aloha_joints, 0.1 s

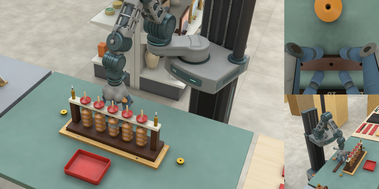R joints 43 -54 29 122 0 30 -54, 504 -55 22, 0 0 -100, 43 90 0, 50, tips 0 -35 157, 34 0 157, 0 35 157, -35 0 157. Torso joints 590. Base. Camera 1262 828 1044, -56 -54 -62, -70 71 1
[0.757, -0.939, 0.498, 2.127, 0.002, 0.519, -0.946, 0.31, 0.000, -0.035, 0.157, 0.034, 0.000, 0.157, 0.000, 0.035, 0.157, -0.035, 0.000, 0.157, 0.590, 0.000, 0.000, 0.000]

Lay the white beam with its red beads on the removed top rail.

[0.748, -0.933, 0.393, 2.119, 0.003, 0.632, -0.943, 0.31, 0.000, -0.034, 0.157, 0.034, 0.000, 0.157, 0.000, 0.035, 0.157, -0.035, 0.000, 0.157, 0.590, 0.000, 0.000, 0.000]
